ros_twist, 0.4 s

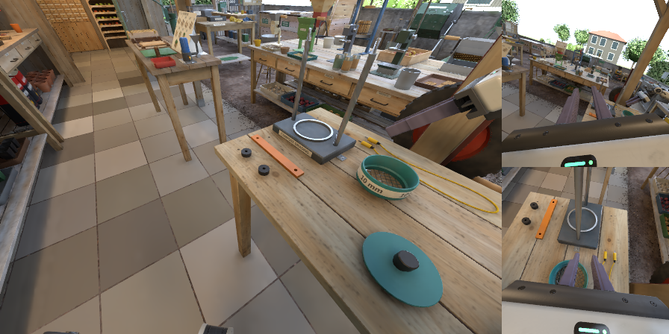R 554 -295 993, 44 41 -80, 68 -74 -1, 29. L 425 394 1247, 80 -59 -10, -51 -76 41, 30. Base. Camera 151 9 1217, 71 8 -70, 11 -99 0

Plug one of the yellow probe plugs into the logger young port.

right_twist: {linear: {x: 0.157, y: -0.142, z: -0.034}, angular: {x: 0.06, y: -0.05, z: -0.04}}
right_gripper: {position: 0.030}
left_twist: {linear: {x: 0.000, y: 0.000, z: 0.000}, angular: {x: 0.00, y: 0.00, z: 0.00}}
left_gripper: {position: 0.030}
cmd_vel: {linear: {x: 0.000, y: 0.000}, angular: {z: 0.000}}
